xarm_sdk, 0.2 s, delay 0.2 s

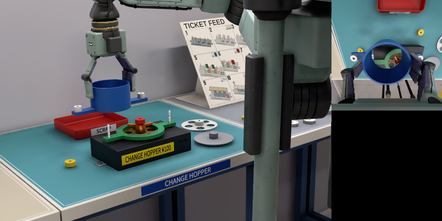R 586 300 162, 0 -1 -100, 28 -96 1, 99. Base. Camera -683 594 479, 91 -31 -28, -34 -94 -3
arm.set_servo_cartesian([585.7, 299.6, 161.7, 179.7, 0.3, 16.2])
arm.set_gripper_position(698)
base.move(0.0, 0.0, 0.0)

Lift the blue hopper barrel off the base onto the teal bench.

arm.set_servo_cartesian([620.3, 357.5, 145.6, 179.9, -0.1, 16.1])
arm.set_gripper_position(658)
